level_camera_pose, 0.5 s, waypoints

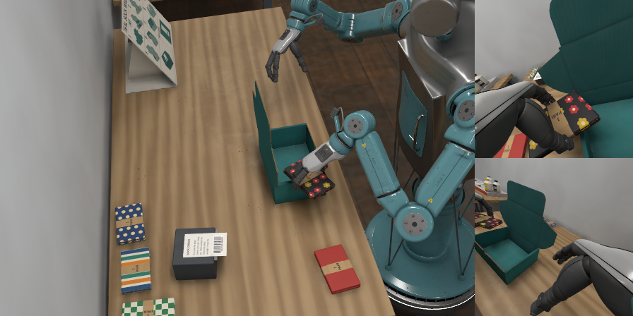R 87 1148 1519, 17 91 -39, -92 0 -40, 91, tips 15 -6 125, 21 100 126, 4 100 126. L 116 1204 1119, -15 96 23, 84 0 55, 75, tips 15 -3 125, 21 -92 126, 4 -93 125. Base. Camera 2119, -5 71 71, 100 7 0
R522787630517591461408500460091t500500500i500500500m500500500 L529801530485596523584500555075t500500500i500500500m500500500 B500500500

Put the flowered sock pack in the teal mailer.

Ri500501500 L524801566495596527599501514060t501483500i500511501m500506500
